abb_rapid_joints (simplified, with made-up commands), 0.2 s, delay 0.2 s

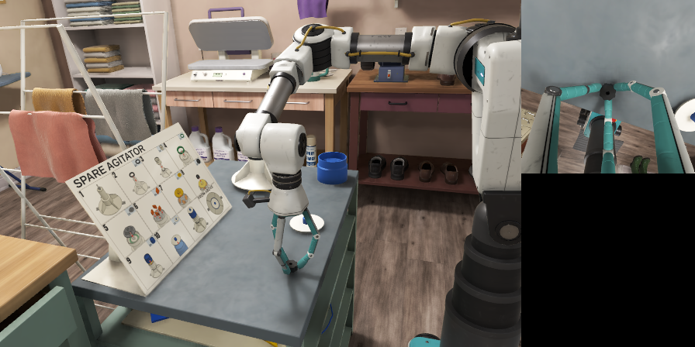R joints 100 5 -113 93 -86 67 5, 426 119 21, 0 0 -100, -16 -99 0, 25, tips 0 -20 198, 16 9 199, -16 10 199. Torso joints 285. Base. Camera 214 843 586, 32 -86 -41, -95 -32 -7
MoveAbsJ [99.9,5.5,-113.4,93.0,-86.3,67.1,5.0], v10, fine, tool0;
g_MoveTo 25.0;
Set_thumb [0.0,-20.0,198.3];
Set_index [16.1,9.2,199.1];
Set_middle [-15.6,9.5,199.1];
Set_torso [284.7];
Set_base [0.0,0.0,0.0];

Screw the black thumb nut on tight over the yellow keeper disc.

MoveAbsJ [104.4,14.0,-111.1,97.3,-83.4,70.3,-5.8], v300, fine, tool0;
g_MoveTo 10.4;
Set_thumb [0.0,-5.2,193.6];
Set_index [-5.2,-3.2,190.2];
Set_middle [4.2,-2.6,191.2];
Set_base [0.1,-0.1,0.0];
